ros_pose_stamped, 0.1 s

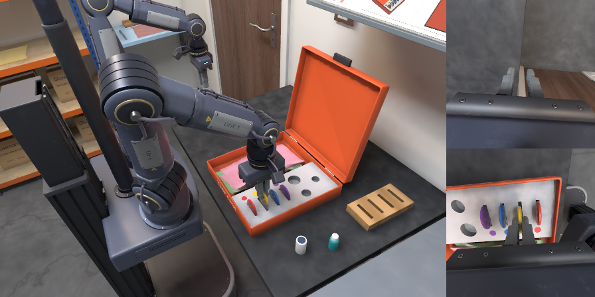R 304 -292 76, 1 0 -100, -100 1 -1, 5. L 371 260 142, 0 0 -100, 0 100 0, 22. Base. Camera 28 -776 725, 26 71 -65, 90 -43 -10
right_pose: {position: {x: 0.3043, y: -0.2924, z: 0.0763}, orientation: {x: -0.705, y: 0.709, z: -0.001, w: 0.003}}
right_gripper: {position: 0.0048}
left_pose: {position: {x: 0.3708, y: 0.2598, z: 0.1421}, orientation: {x: -0.002, y: 1.000, z: 0.000, w: 0.002}}
left_gripper: {position: 0.0215}
base: {forward: 0.0000, left: 0.0000, turn_left: 0.000}

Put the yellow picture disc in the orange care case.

right_pose: {position: {x: 0.3041, y: -0.2913, z: 0.0728}, orientation: {x: -0.705, y: 0.709, z: -0.002, w: 0.003}}
right_gripper: {position: 0.0000}
left_pose: {position: {x: 0.3705, y: 0.2601, z: 0.1421}, orientation: {x: -0.002, y: 1.000, z: 0.001, w: 0.002}}
base: {forward: 0.0001, left: 0.0001, turn_left: 0.000}
